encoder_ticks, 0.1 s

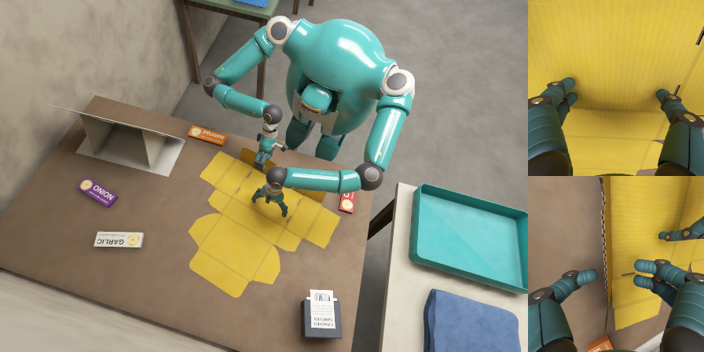R joints 60 40 -58 128 44 -97 80, 385 -61 60, 32 12 -94, 94 9 34, 46, tips 0 -33 130, 12 30 131, -12 30 131. L joints 78 32 -67 81 69 -84 -23, 512 53 18, 4 -1 -100, -6 100 -1, 115, tips 0 67 146, 12 -65 147, -12 -64 147. Torso joints 464. Base. Camera 948 247 1146, -42 -22 -88, -56 83 5
2725,2505,1389,3504,2545,949,2954,46,0,-33,130,12,30,131,-12,30,131,2937,2408,1283,2964,2834,1087,1782,115,0,67,146,12,-65,147,-12,-64,147,464,0,0,2048

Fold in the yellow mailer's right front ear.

2703,2580,1418,3561,2568,1044,2851,47,0,-33,130,12,31,130,-12,31,131,2933,2408,1282,2962,2833,1093,1779,114,0,66,146,12,-65,147,-12,-65,147,463,0,0,2048
